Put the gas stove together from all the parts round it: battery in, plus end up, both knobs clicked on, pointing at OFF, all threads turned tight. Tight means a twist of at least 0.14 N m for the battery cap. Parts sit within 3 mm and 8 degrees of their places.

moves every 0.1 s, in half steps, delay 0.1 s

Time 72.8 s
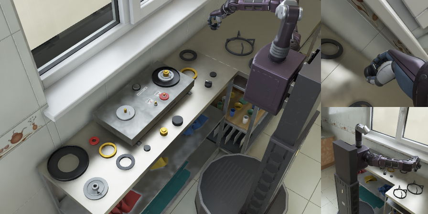C547 R578775654500600500426500568029t513518604i520559605m505559605r491535547l482535543e654717609

B499506500
B498514500
B497522500
B496530500
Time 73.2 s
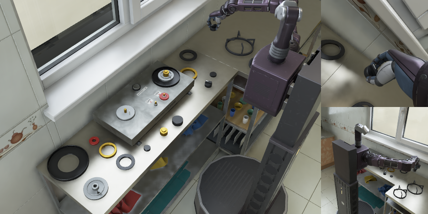C547 R575775650500600500426500568029t513518604i520559605m505559605r491535547l482535543e651717604

B495537500
B494543500
B493549500
B492554501
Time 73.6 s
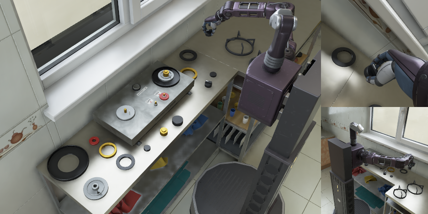C547 R566775635500600500426500567029t513518604i520559605m505559605r491535547l482535543e642717589

B491560501
Rt501528491r500501499 B491564500
B490568500
B490570500
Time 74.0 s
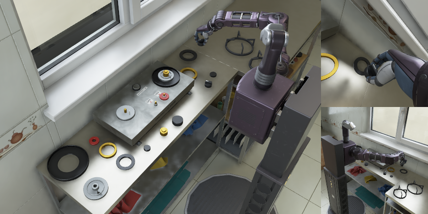C547 R553774612500600500426500567029t512518604i520559605m505559605r491536547l482535543e629717567

B490573500
B490576500
B489575501
B489576501
